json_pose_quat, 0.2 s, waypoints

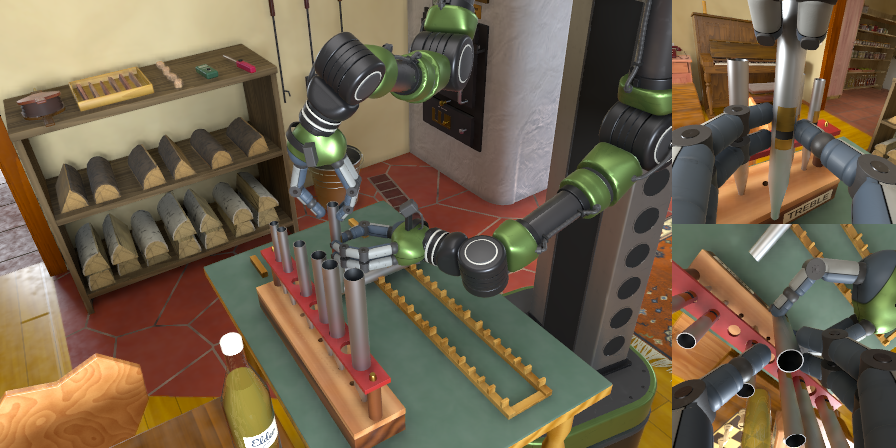R 556 108 264, -8 6 -99, -85 51 10, 19, tips 0 -19 145, 12 18 146, -12 17 147. L 546 111 191, 92 -38 1, -38 -92 0, 13, tips 0 15 145, 12 -15 146, -12 -15 146. Base. Camera 781 863 767, -24 -79 -56, -93 35 -8
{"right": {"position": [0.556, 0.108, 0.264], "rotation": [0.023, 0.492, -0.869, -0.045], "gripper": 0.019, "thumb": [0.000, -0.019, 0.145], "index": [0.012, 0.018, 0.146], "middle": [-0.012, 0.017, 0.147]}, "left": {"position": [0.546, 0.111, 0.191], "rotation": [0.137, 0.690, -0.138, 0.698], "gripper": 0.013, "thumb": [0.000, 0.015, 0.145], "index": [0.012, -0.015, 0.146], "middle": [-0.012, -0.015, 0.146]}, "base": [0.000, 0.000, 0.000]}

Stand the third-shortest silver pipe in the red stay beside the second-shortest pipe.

{"right": {"position": [0.558, 0.107, 0.265], "gripper": 0.012, "thumb": [0.000, -0.016, 0.145], "index": [0.012, 0.014, 0.146], "middle": [-0.012, 0.012, 0.147]}, "left": {"position": [0.549, 0.110, 0.192], "gripper": 0.000, "thumb": [0.000, 0.000, 0.139], "index": [0.012, -0.002, 0.141], "middle": [-0.012, -0.002, 0.141]}}
